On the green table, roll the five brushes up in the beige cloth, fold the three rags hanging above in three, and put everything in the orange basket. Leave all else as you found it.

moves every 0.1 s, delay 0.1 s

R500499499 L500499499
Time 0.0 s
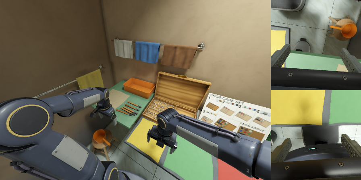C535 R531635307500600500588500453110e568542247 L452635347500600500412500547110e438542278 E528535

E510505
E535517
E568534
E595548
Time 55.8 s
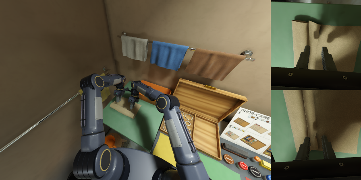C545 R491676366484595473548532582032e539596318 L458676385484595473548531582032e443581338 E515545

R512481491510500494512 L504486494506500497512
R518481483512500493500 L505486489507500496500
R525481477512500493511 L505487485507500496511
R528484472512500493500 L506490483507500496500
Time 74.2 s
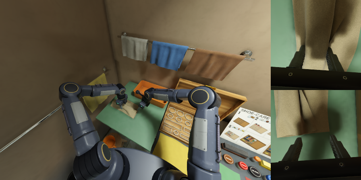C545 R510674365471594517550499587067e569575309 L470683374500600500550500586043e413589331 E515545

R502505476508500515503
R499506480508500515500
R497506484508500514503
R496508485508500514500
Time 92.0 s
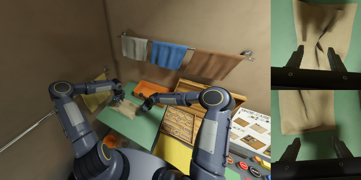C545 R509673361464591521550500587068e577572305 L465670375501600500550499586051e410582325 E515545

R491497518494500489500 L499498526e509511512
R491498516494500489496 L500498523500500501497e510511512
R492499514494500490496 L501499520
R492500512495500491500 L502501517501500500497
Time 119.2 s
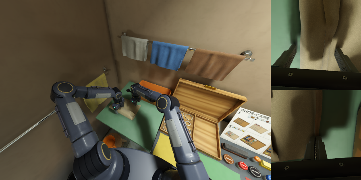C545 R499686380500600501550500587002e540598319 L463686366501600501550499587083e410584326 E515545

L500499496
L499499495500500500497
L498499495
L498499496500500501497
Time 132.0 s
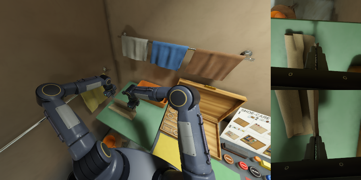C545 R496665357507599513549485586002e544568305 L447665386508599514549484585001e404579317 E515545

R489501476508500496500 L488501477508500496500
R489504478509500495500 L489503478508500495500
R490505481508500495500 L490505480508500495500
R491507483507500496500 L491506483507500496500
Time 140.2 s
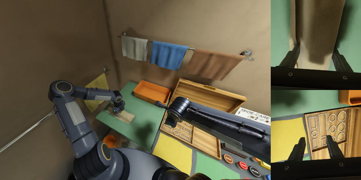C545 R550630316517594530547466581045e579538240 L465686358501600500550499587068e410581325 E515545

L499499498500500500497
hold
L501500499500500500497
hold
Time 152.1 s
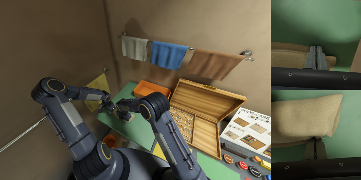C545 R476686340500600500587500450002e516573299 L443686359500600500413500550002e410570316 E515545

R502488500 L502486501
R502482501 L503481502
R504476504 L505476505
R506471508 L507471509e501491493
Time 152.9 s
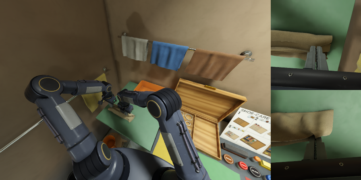C545 R481667347500600500587501450002e523565296 L447667366500600500413500550002e412564311 E515545

R520477532506500497500 L519478532505500497500e507504510
R520483532506500497500 L520483533505501497500e507508514
R519488530505500497500 L519488530505500497500e506508514
R517493527505500497500 L517493526505500498500e506509514
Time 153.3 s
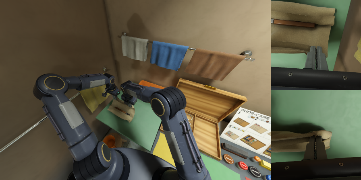C545 R489659360504600508587501450002e526565297 L455659380505600507413500550002e415565315 E515545

R515495525505500497500 L515495524506500498500
R514496523506500497500 L514496524506500497500
R514496521505500497500 L513496521505500497500
R513495519505500497500 L513495519505500497500
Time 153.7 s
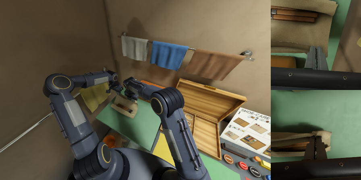C545 R495657371508599515587500450002e526567299 L461657391508599514413500550002e418568320 E515545

R513494519506500497500 L513493519506500497500
R512493517506500497500 L512492518506500497500
R511490517506500497500 L511490517506500497500
R510489515506500497500 L510489516506500497500
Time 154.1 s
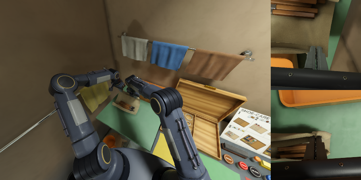C545 R500654379513597522587500450002e526569301 L466654399513597522413500550002e420570323 E515545

R509488513506500497500 L509488513506500497500
R507488509506500497500 L507488509506500497500
R505487506505500497500 L505487506505500497500
R503487503503500498500 L503487503503500498500
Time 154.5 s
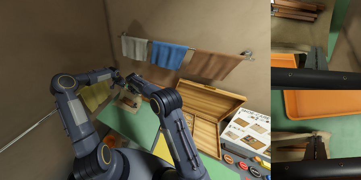C545 R503650385517594530587501450002e526569300 L469650404517594530413500550002e420570323 E515545

R503486502502500499500 L502486502503500499500
R503485502503500499500 L503485502503500499500
R502484501503500499500 L503484501502500498500e497500498
R502484501503500498500 L502484501502500498500
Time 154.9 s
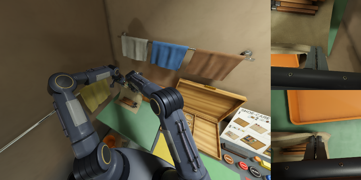C545 R504644386519592534587501450002e525567299 L470644406519592533413500550002e420568321 E515545

R502484501 L501483501503500499500
R502484500502501499500 L502483500503500499500
R502489499502500499500 L502489499
hold
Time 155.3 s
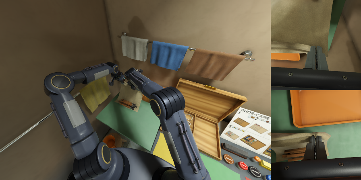C545 R504638387521591537587501450002e525565297 L471637407521591537413500550002e419567319 E515545

R500499499500500500500
hold
R501500498
hold
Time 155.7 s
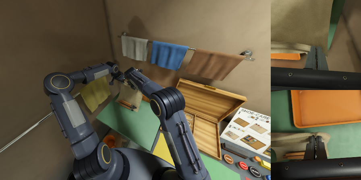C545 R504637387521591537587500450002e525565296 L471637407521591536413500550002e419567319 E515545

hold
hold
hold
R499495500501500500500 L499495500501500500500
R497491501 L497491501501500499500
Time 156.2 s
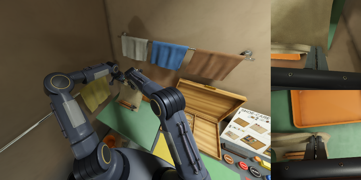C545 R504637387521591537587500450002e525565296 L471637407521591537413500550002e419567319 E515545

R496489501502500499500 L496488501502500499500
R496490501 L496489501
R497489500502500499500 L497489501502500499500
R498489501 L497489501
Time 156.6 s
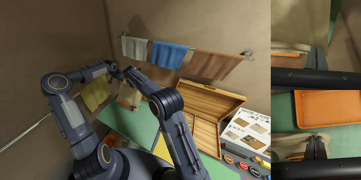C545 R502633388522590539587500450002e524565296 L469633408522590538413500550002e419566318 E515545

R497488501502500499500 L497488500501500499500
R496488500 L497488500502500499500
R496488499501500499500 L496488500
R496488499501500499500 L495487500
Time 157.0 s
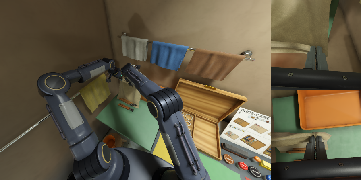C545 R501628389523589541587500450002e523565295 L467629408523588540413500550002e418565316 E515545

R497487500502500499500 L496487500501500500500
R498486499 L498486499502500499500
R500485499 L500485499
R502485500501500500500 L502484500
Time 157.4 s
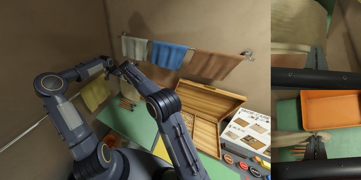C545 R499623389524588542587500450002e522565295 L465623409524587542413500550002e417563314 E515545

R503484501 L503483501501500500500
R503483501501500499500 L502483501
R502484501 L502485501
R503487500 L503487500501500499500
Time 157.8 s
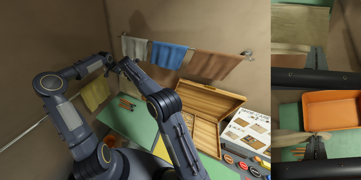C545 R500617390524587543587500450002e522564295 L466617410524587543413500550002e418562313 E515545

R509490496501501500500 L509489497e501500501
R516491492 L515491492e503499501
R525492487 L525492487e507495500
R533493483 L532493483
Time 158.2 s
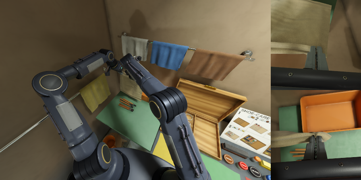C545 R504613389525586544586500450002e524562293 L471613408525586543413500550002e419561313 E515545

R536495482 L536495482
R536497481 L536496482
R533498483 L533497483
R530498484 L530499484
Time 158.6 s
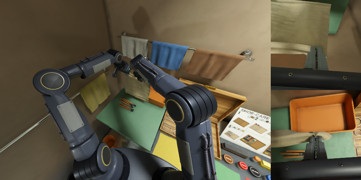C545 R518611382525586544587501450002e533551285 L485611402525586544413500550002e424557312 E515545

R528499485 L528499484
R527500485 L527499485
R528500484 L527499484
R528499483 L527499484e509500505
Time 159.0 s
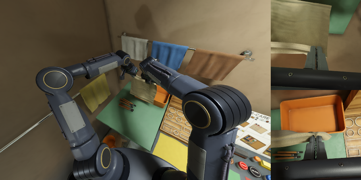C545 R530611376525586544586501450002e541545278 L496611396525586544413500549002e428555312 E515545

R527499483 L527499483
R525499483 L526500484
R525499483 L526499483
R526499483 L525499483
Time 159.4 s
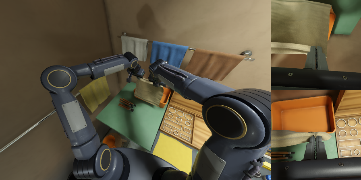C545 R541611369525586544587501450002e548541272 L508611389525586544413500550002e432554313 E515545

R525500483 L524499483
R523500484 L523499484
R514499490 L514499489
R505499495
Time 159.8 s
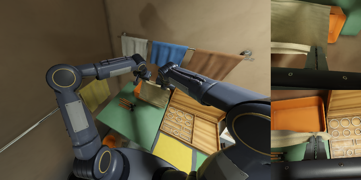C545 R551611363525586544587501450002e555539265 L517611383525587544413500550002e437553314 E515545

hold
hold
L500499499
L501499499
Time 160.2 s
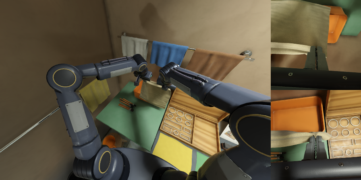C545 R551611363525586544586500450002e556538264 L517611383525587543413500550002e438553314 E515545

hold
hold
hold
hold
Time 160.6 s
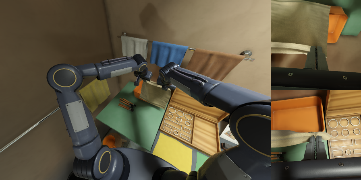C545 R551611363525586544586500450002e556538264 L518611383525586544413500550002e438553314 E515545

hold
hold
hold
hold
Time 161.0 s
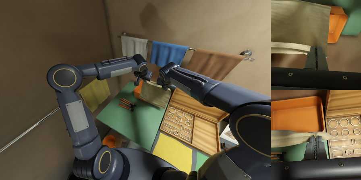C545 R551611363525586544586500450002e556538264 L518611383525586544413500550002e438553314 E515545

hold
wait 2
R505506497499500501500 L504506496499500501500
R508513494 L507513494498500501500
R508518493498499501500 L508518493498500501500
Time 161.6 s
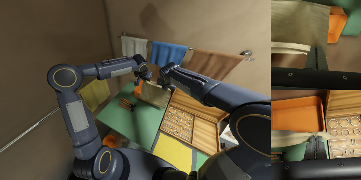C545 R552612363525587543586501450002e556538264 L518612382525587543413500550002e439553314 E515545

R504518493498499501500 L505517493498500501500
R500518492497500501500 L500518492498500502500
R497519491497500502500 L496519491497501502500
R494520489497500502500 L494520489497501502500e496504504
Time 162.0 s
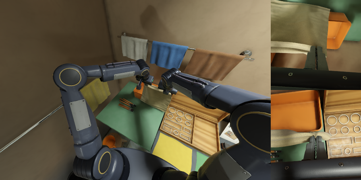C545 R554620360523589540587500450002e557539265 L520620380523589540413500549002e440554316 E515545

R492520487497500502500 L493521487497500502500e496504503
R491521485496500502500 L492521485496500502500
R491522483496500503500 L490521483495500502500
R490522481495500503500 L489521481495500503500
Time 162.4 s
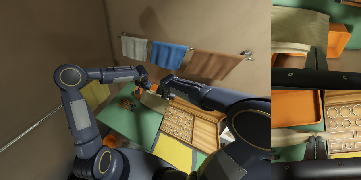C545 R551629355520591536587500450002e556539266 L517629375521591536413500550002e439555317 E515545

R489522480495500503500 L489522479496500503500
R488523479495500503500 L488523478496500503500
R487524477495500503500 L487524478495500503500
R487525476495500503500 L487525477494500503500
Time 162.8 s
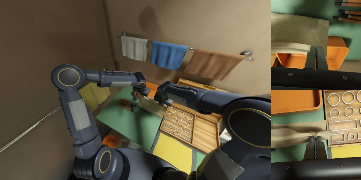C545 R546639347516594529587500450002e555540268 L513638367517594530413500550002e438555316 E515545

R487525476495500503500 L487525476494500503500
R486526476495500503500 L487526475495500503500e497504504
R486526475495500503500 L486526475495500503500
R486526475494500504500 L486526475494500504500
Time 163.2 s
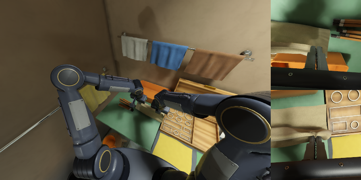C545 R541650338512597522587500450002e553540270 L507649357513597522413500550002e436555317 E515545

R486525475494500504500 L487525475494500504500
R487525476494500503500 L487524475494500503500
R487524476495500503500 L487523476495500503500
R487522476495500504500 L486523476495500503500
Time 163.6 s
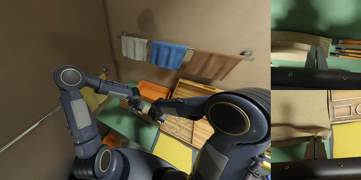C545 R535661328508599514587500450002e550542274 L501661347508599514413500550002e436557318 E515545

R487521476495500504500 L488522476494500503500
R488521477494500503500 L488521477494500503500
R488521478494500503500 L488520478495500503500e501509510
R488521478494500504500 L488520478495500504500e501510511
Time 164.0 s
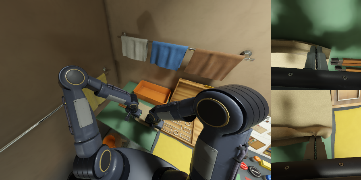C545 R529671318503600506587500450002e547545279 L496670338504600506413500550002e437559321 E515545

R488520479494500504500 L488520478494500504500
R489519480494500504500 L489519480494500504500
R490517481495500504500 L490517482494500503500
R492514484496500503500 L492513485495500502500
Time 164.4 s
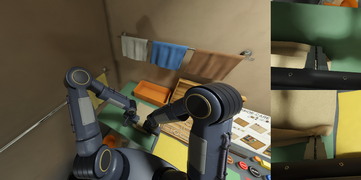C545 R524680309498600497587500450002e546549286 L491679329498600497413500550002e438564326 E515545

R494511488497500502500 L493511487497500502500
R495508491498500501500 L495508490498500502500
R497506492498500501500 L497506492
hold
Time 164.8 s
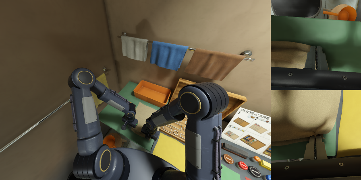C545 R521685304495600492587501450002e544553290 L488684324495600492413500550002e440566328 E515545

hold
R500499499
hold
hold
hold
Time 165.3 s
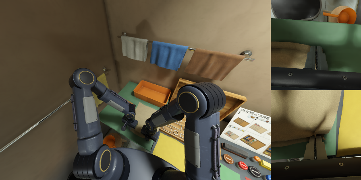C545 R521686303494599491587500450002e544553291 L487685323495599491413500550002e440567329 E515545

L500500499
hold
L500500499
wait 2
R500502499 L500501499
R500503499500500500510 L500503499500500500510
R501502499500500500508 L500502500500500500508
R502502498500500500518 L499501500500500500518
